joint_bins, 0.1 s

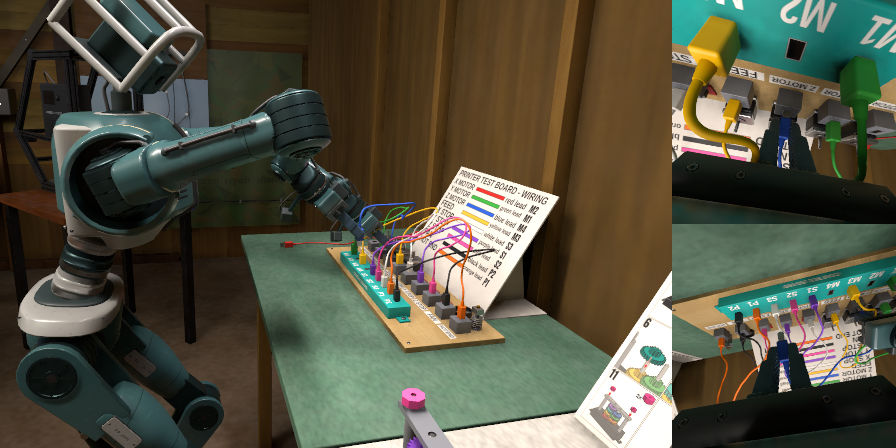R joints 113 28 -113 121 55 -74 102, 496 -76 168, 71 0 -71, 0 100 -1, 13. L joints 97 25 -118 85 48 -50 85, 651 124 67, 71 0 -71, 0 100 0, 13. Torso joints 335. Base. Camera 169 -1109 467, 25 93 -25, 97 -25 3

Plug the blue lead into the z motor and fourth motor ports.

128 128 128 128 128 128 128 0 128 128 128 128 128 128 128 0 128 128 128 128
